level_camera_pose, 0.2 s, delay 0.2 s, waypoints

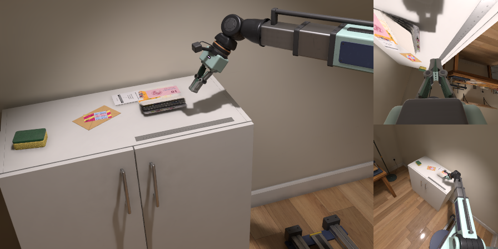R -6 658 1286, -59 79 -18, 52 20 -83, 0. Base. Camera 770, -3 53 85, 100 5 0
R499664572441579482552520417000 B500500500

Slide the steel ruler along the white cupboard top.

R501679559441579482537506407000 B500499500
